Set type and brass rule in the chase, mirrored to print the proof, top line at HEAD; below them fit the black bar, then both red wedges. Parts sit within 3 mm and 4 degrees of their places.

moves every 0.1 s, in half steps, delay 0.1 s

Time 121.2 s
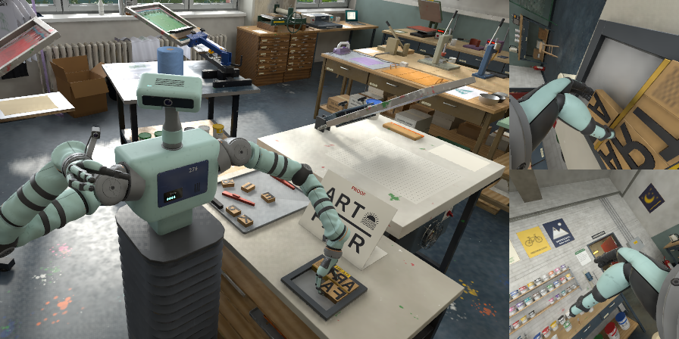C530 R443601408593497463465465413080t513490603i518589604m503590605e362665434 L593762511540591491573474563068t512501605i518421606m504420605e565694590

L500498502
Li500501500
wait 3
Li500502500
L499498504
hold
Li500502500
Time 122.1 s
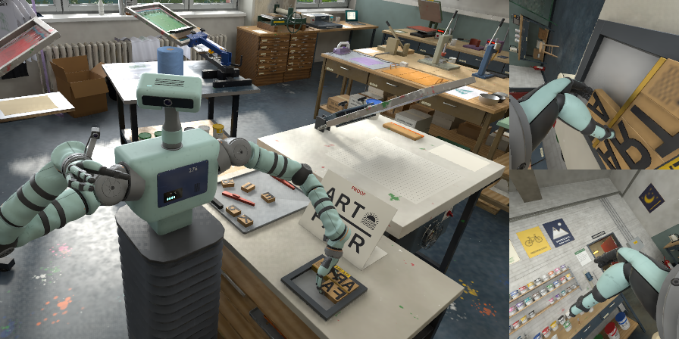C530 R443601407593497463465465413080t513490603i518589604m503590605e362665434 L594762511540591491573474563068t512501605i518420605m504420605e565694590

hold
Li500503500
L498496502
L498490500
L496482499e506486499
L496472499
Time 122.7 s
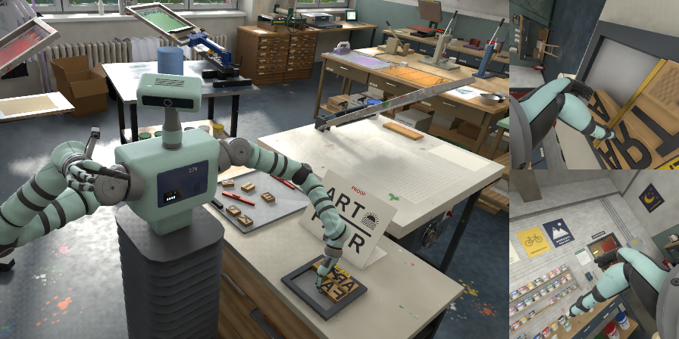C530 R443601408593497463465465413080t513490603i518589604m503590605e362665434 L593761511540591492573473563068t512501605i518421605m504420605e565693590

L496464503t500497500i500502500m500503500
L492468514502496500500t500495500i500501500m500505500
L485474527504490501500m500505500
L473480552508482501500t500499500i500502500m499500500
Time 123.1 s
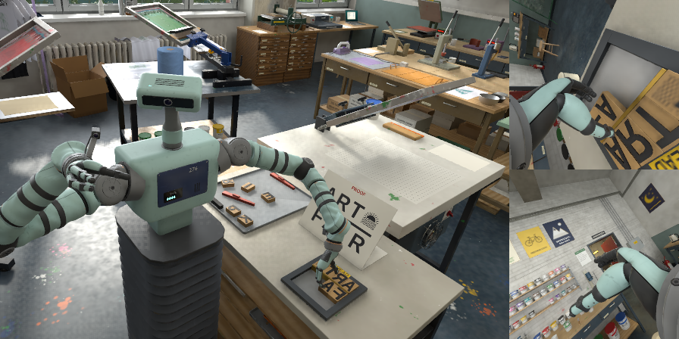C530 R443601407593497463465465413080t513490603i518589604m503590605e362665434 L591754514541591495571472565061t513497605i518423605m504425605e567687594

L465482575512474500500t500494500i500507500m500502500
L458484587513470502500t500498500i500503500m500502500
L455486591513468504500t500494500i500504500m500503500
L456486593513468506500t500501500i500499500m500501500
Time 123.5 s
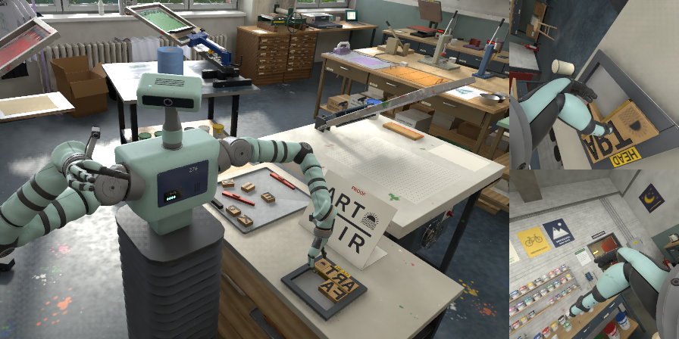C530 R443601408593497463465465413080t513490603i518589604m503590605e362665434 L584751530540591509558467575055t513494605i518428605m504426605e565677605

L456488593513466506500t500501500
L456490593511466506500
L456492595512466508500
L456492595510466508500
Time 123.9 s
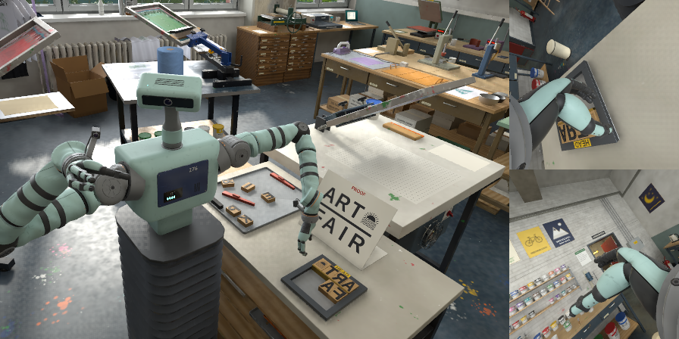C530 R443601408593497463465465413080t513490603i518589604m503590605e362665434 L573749554530591529536461585055t513494605i518427605m503427605e559654616

L456492595508466509500
L458494595506466511500
L458496595504466511500
L458496597504466509500
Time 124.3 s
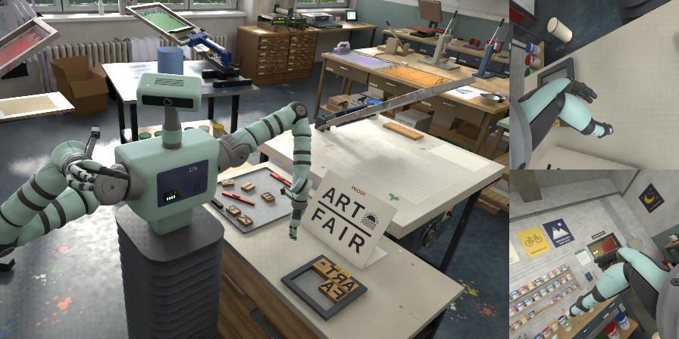C530 R443601408593497463465465413080t513490603i518589604m503590605e362665434 L563748575515591538515460590055t513494605i518427605m504427605e554634613

L456496597502466510500
L456496595498466511500
L456498597496466511500
L455500599494466511500e490488502
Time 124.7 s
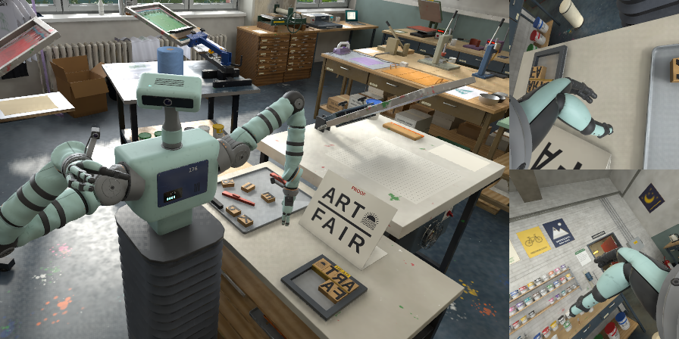C530 R443601408593497463465465413080t513490603i518589604m503590605e362665434 L554747594500592539497461592055t513494605i518427605m504427605e550628612

L455500599494468511500e501496494
L456500597492468510500
L458500597489466508500
L458502597487466506500
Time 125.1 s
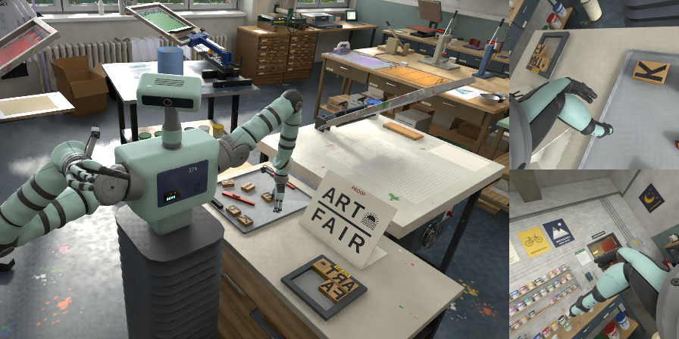C530 R443601408593497463465465413080t513490603i518589604m503590605e362665434 L544748615484594530476467591055t513494605i518427605m503427605e549627613

L456502597485468507500
L457504599485468505500
L457506599482468503500
L457506599482468499500
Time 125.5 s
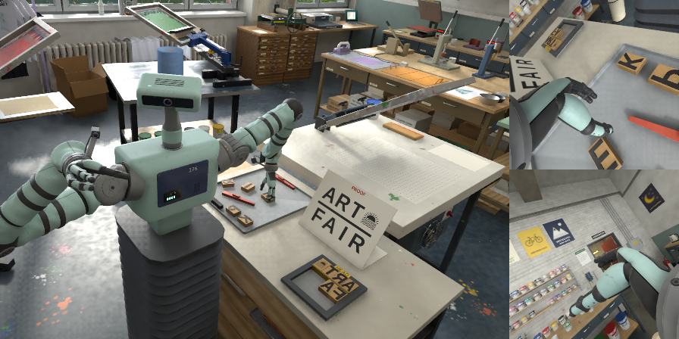C530 R443601408593497463465465413080t513490603i518589604m503590605e362665434 L533749640473596510452478585055t513494605i518427605m504427605e551642621

L454508597482468499500
L454510597481468497500
L456512595481470495500
L459514589482472493500
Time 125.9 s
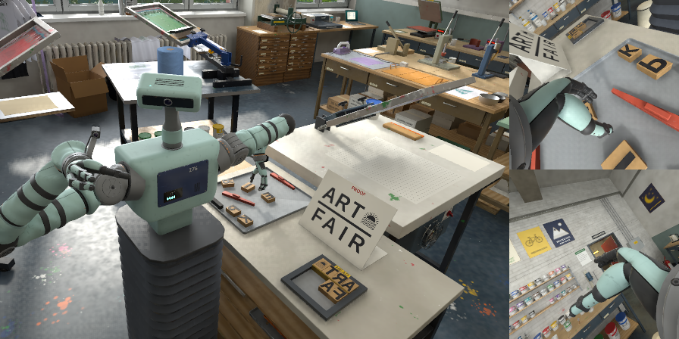C530 R443601408593497463465465413080t513490603i518589604m503590605e362665434 L524751659474596491434489575055t513495605i518427605m504427605e547658630

L461514580484474493500
L471516556489482494500
L483516531495488495500
L494510513
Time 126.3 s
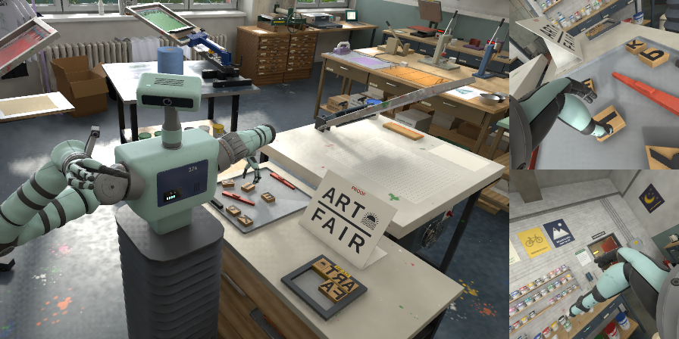C530 R443601409593497463465464414080t513490603i518589604m503590605e362665434 L516755674480595475422500563055t513494605i518427605m504427605e526678643

hold
hold
hold
L502498498
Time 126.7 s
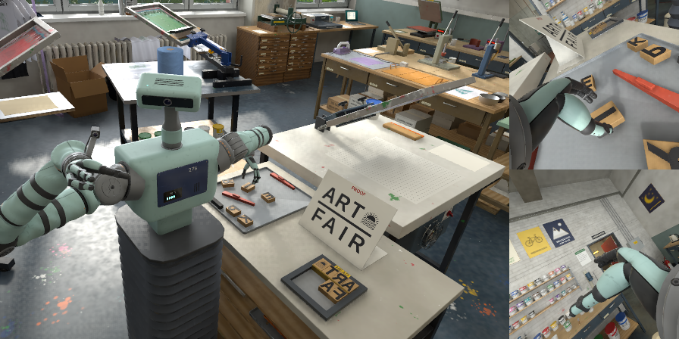C530 R443601408593497463465465413080t513490603i518589604m503590605e362665434 L516756675481595475422500562055t513494605i518427605m504427605e526679643

hold
L502506498
L503520495500500502500
L505528495
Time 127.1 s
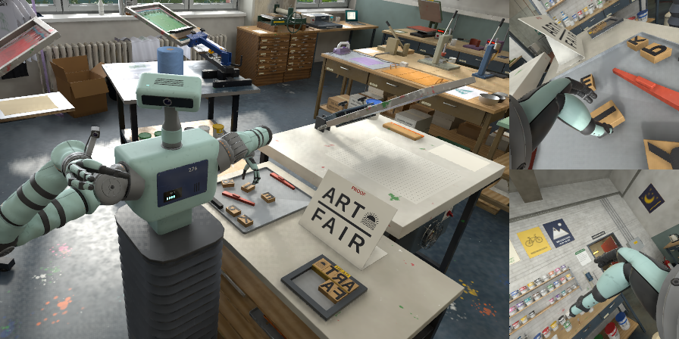C530 R443601408593497463465465413080t513490603i518589604m503590605e362665434 L516757674481595476422500562055t513495605i518427605m504427605e526679643

L504530497
L502526498t500495500i500506500m500506500
L500516498t500489500m500511500
L500508498t500490500m500505500
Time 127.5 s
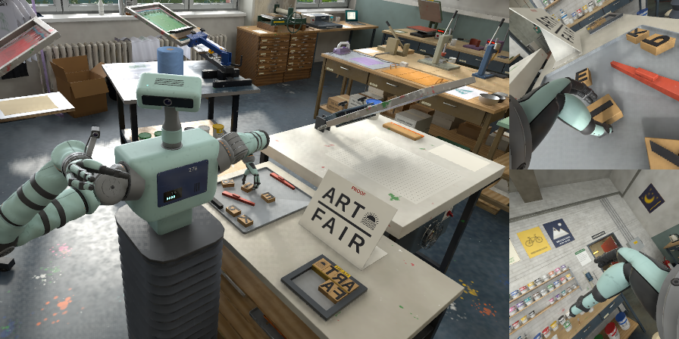C530 R443601408593497463465465413080t513490603i518589604m503590605e362665434 L517764674480595475422500563047t513491605i518431605m504432605e523685643

L500502498t500496500i500505500m500505500
L500500498500500500500t500502500i500505500m500500499
Lt500495499m500504499
Lt501485497i500507499m500505498
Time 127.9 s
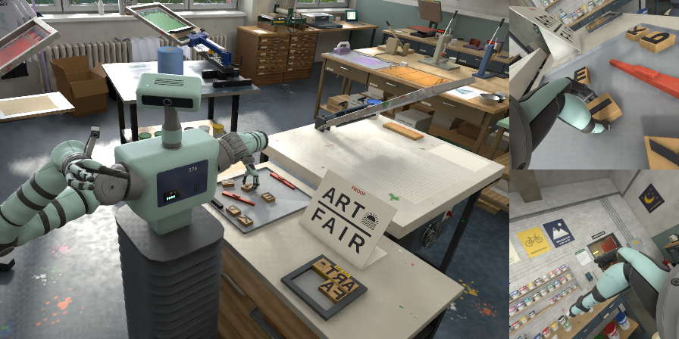C530 R443601408593497463465465413080t513490603i518589604m503590605e362665434 L517765674480595475422500563041t513488605i518435605m504435605e522686643

Lt502478496i500510499m500507499
Li500511498
Lt501479496i499513498m500509499
hold
L503496495m500509498
hold
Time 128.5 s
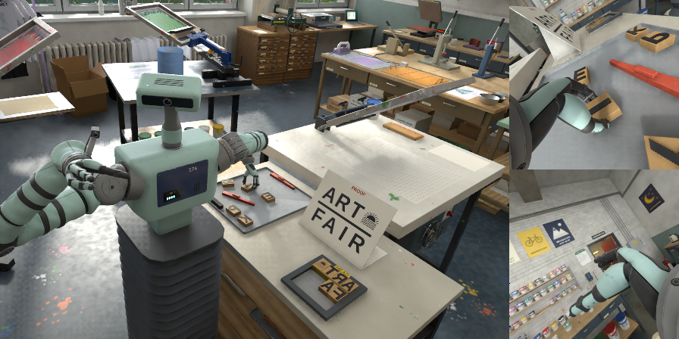C530 R443601408593497463465465413080t513490603i518589604m503590605e362665434 L517765674480595475422500563039t513486604i517435605m503435605e522686643

hold
Lt501481496i500511498m500508498
Lt501482496
hold
L500490498m501507498
L500480498
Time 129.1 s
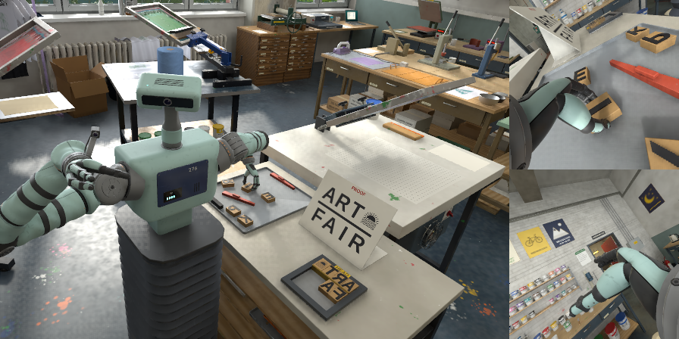C530 R443601408593497463465465413080t513490603i518589604m503590605e362665434 L517765674480595475422500563039t513487604i517435605m503435605e523685643

L502466498
L501458496
L506464487498502498500
L513472471495502497500
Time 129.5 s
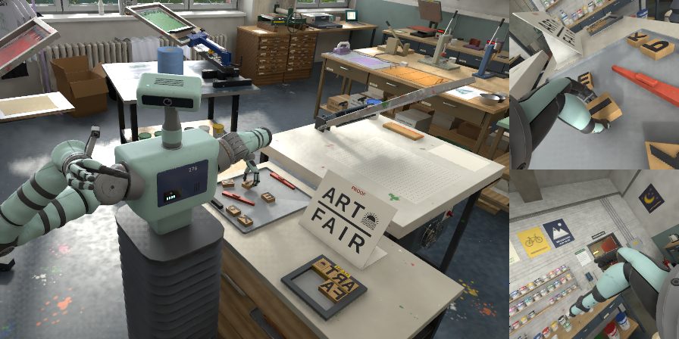C530 R443601408593497463465465413080t513490603i518589604m503590605e362665434 L517758673480595476422500563039t513487604i517435605m504435605e527678642

L523478447495502493500
L531480425492502491500
L537482412490504490500e552460471
L540484406488504490500e549464469
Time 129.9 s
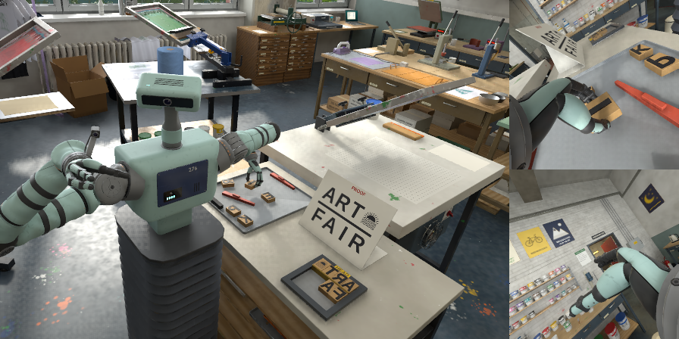C530 R443601408593497463464465414080t513490603i518589604m503590605e362665434 L522754663485595473423506563039t513487604i517435605m504435605e535672639

L540484406488504490500
L540486406488504490500
L540486406490504492500
L540488406491504494500
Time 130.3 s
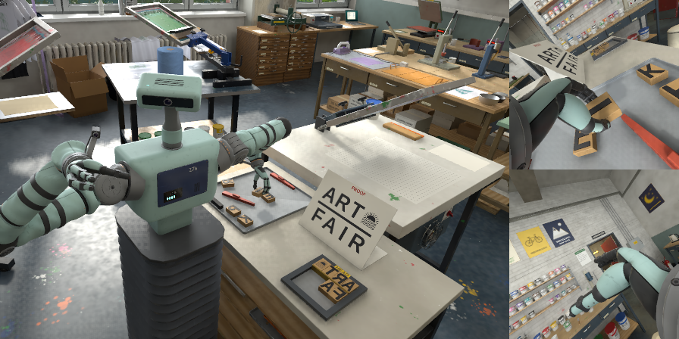C530 R443601408593497463465465413080t513490603i518589604m503590605e362665434 L531751642492594466426517565039t513487604i517435605m504435605e545663632

L540490406491504494500
L540492406493504493500
L542492405495504495500
L542494405495504497500
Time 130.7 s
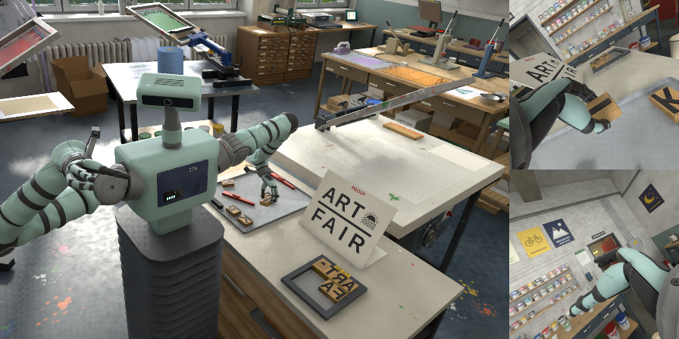C530 R443601408593497463464465413080t513490603i518589604m503590605e362665434 L540750621496592462429524566039t513487604i517435605m504435605e550654627

L540494406495504497500
L540494406498504498500
L540494406498504500500
L540494408500504502500
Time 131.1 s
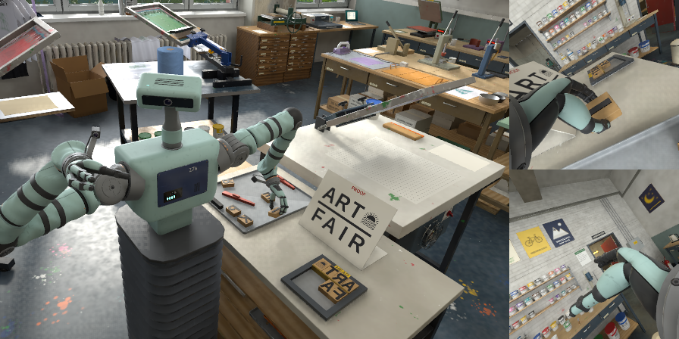C530 R443601408593497463464465413080t513490603i518589604m503590605e362665434 L549749599496591460431527567039t513487604i517435605m504435605e552647622

L540496406502504502500
L540496406502504502500
L540496408503502506500
L540498408505502505500
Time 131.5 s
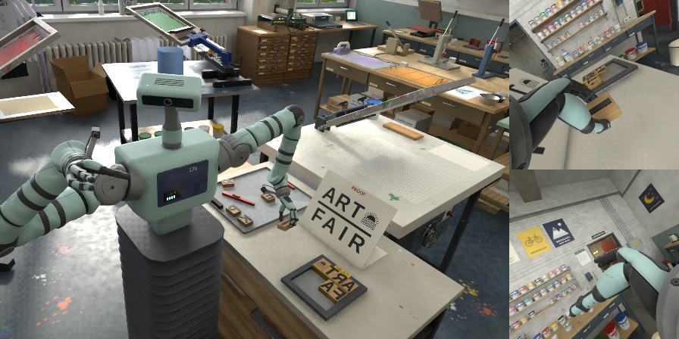C530 R443601408593497463465465413080t513490603i518589604m503590605e362665434 L558749578494592461433525570039t513487604i517435605m504435605e553644619

L540500408507504505500
L542502407507504507500
L542502407509502506500
L540502408510502508500
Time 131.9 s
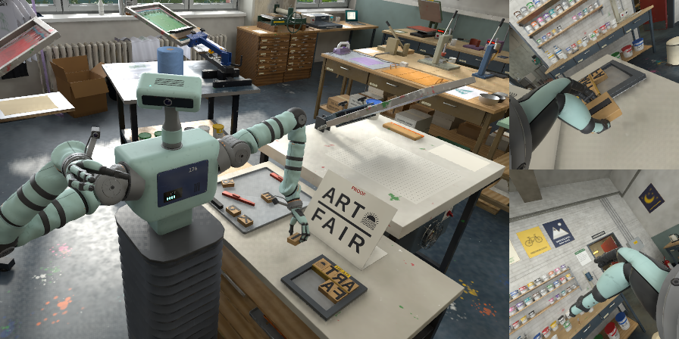C530 R443601408593497463465465413080t513490603i518589604m503590605e362665434 L569750555487593467433517573039t513487604i517435605m504435605e557649617

L540506408512502508500
L541508409512504508500
L535508412510504510500e543526433
Re498500500 L531510423508502509500e546504417
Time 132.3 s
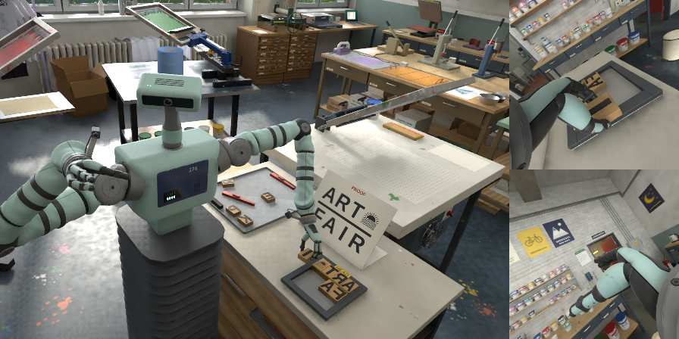C530 R443601408593497463465465413080t513490603i518589604m503590605e362665434 L577752537481595474435507575039t513487604i517435605m504435605e562657612

L525510445507502505500
L514508467
L505504485
hold
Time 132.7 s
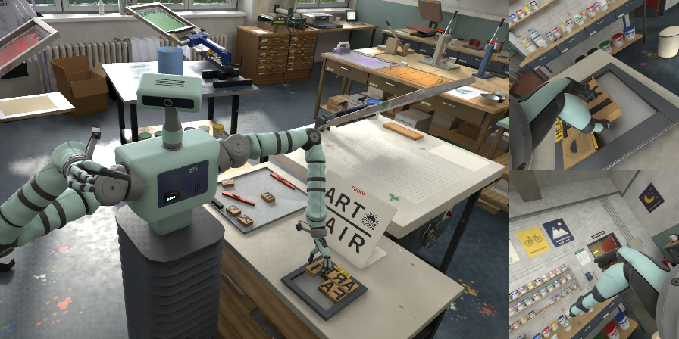C530 R444601407593497463465465413080t513490603i518589604m503590605e362665434 L582756524475595479436500577039t513487604i517435605m504435605e569658597

hold
hold
hold
L498498500502500500500
